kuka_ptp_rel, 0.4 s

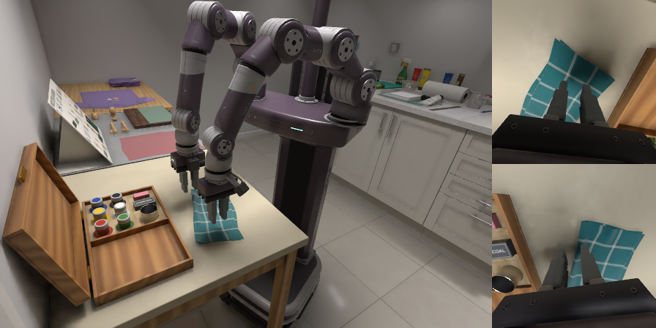R joints -6 34 38 93 0 15 -66, 414 -153 55, 0 0 -100, -95 31 0, 24. L joints -24 49 24 79 -1 27 -85, 465 14 53, 0 0 -100, 95 -32 0, 24. Torso joints 762. Base. Camera 909 404 532, -73 -50 -47, -59 80 6

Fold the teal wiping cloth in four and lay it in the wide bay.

R: PTP_REL {A1 -2.05, A2 1.76, A3 -1.53, A4 -2.56, A5 -0.22, A6 2.29, A7 -14.10}
R: GRIP(29.3)
L: PTP_REL {A1 -0.96, A2 -6.21, A3 4.29, A4 8.20, A5 0.17, A6 -6.37, A7 17.23}
L: GRIP(28.6)
